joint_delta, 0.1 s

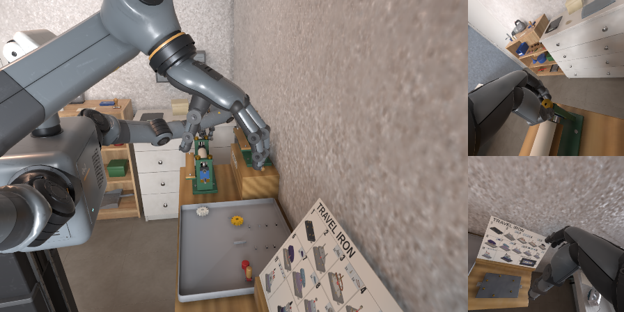R joints 38 121 11 120 110 -97 62, 413 -331 590, 0 0 -100, 91 -42 0, 96, tips 17 -13 122, 29 106 123, 6 107 125, -18 107 121. L joints 47 47 1 38 -1 -105 101, 520 685 196, 0 0 -100, 65 -76 0, 16, tips 17 -31 123, 25 -64 124, 6 -63 124, -13 -40 61. Torso joints 756. Base. Camera 340 -730 775, 20 88 -44, 98 -22 1

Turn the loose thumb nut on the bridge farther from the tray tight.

R505497498501499497501500t500500500r500500500 L470502512546501498475485t503470488i499514495m500514494r500499497 B500500500
